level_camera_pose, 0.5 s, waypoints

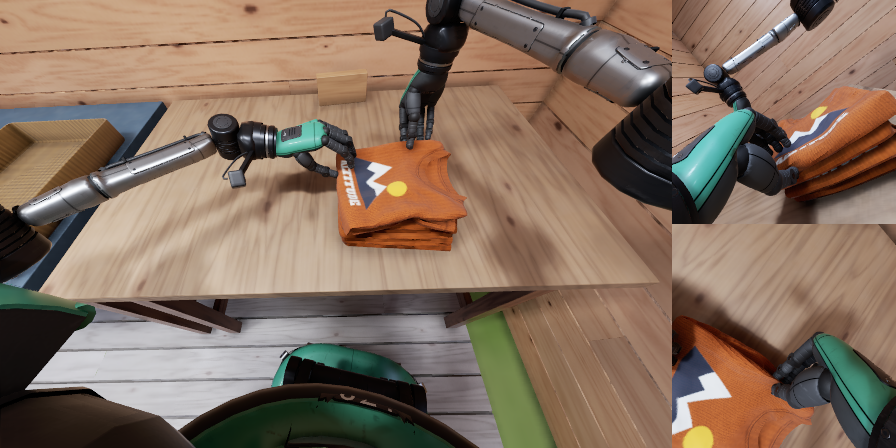R 147 322 421, -3 78 -62, -5 62 78, 1, tips 15 35 126, 22 51 126, 4 50 127, -13 48 122, -28 49 109. L -2 329 356, 65 75 5, -75 66 -4, 29, tips 15 -25 124, 21 -68 126, 4 -69 125, -13 -69 122, -27 -71 109. Base. Head 11 46. Camera 1220, -3 84 55, 100 4 0
R537580355497578438495562578001t500500500i500500500m500500500r500500500l500500500 L500582339565575505425566496029t500500500i500500500m500500500r500500500l500500500 B500500500 E500500

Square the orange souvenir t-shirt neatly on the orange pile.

R537580355497578437496563578000t502519493i498490496m500493496l500501500 L500582339565575505425566496018t501491499i500506498m500503499r500508500l500508500 B500501500
